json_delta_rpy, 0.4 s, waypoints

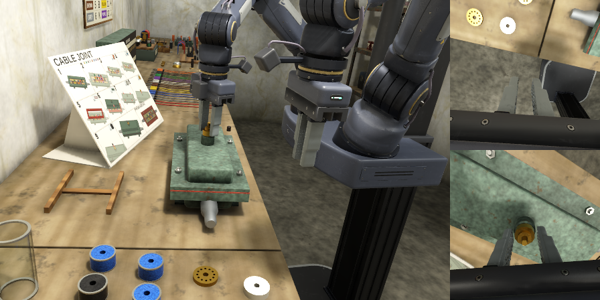R 473 112 145, 0 -1 -100, -42 91 -1, 33. L 392 436 217, 0 0 -100, 0 -100 0, 18. Base. Camera 655 908 427, -25 -89 -38, -97 24 9

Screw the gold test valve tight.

{"right": {"position": {"x": 0.4, "y": -0.1, "z": -0.8}, "rotation": {"roll": 0.6, "pitch": 0.0, "yaw": 0.1}, "grip": 0.20}, "left": {"position": {"x": 0.1, "y": 0.1, "z": -0.1}, "rotation": {"roll": 0.1, "pitch": 0.0, "yaw": 0.0}}, "base": {"forward": 0.0, "left": -0.1, "turn_left": 0.0}}
